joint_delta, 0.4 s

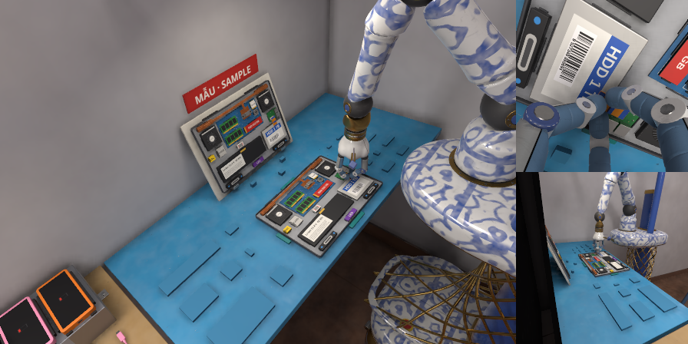R joints -29 35 -15 134 38 14 -20, 371 85 36, 1 0 -100, 100 -2 1, 5, tips 0 -4 145, 13 5 147, -13 4 147. Torso joints 578. Base. Camera 4 794 775, 56 -49 -67, -74 -67 -12

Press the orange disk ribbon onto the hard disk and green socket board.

R519507521502503481481495t500500499i492498497m508499496 B500500500
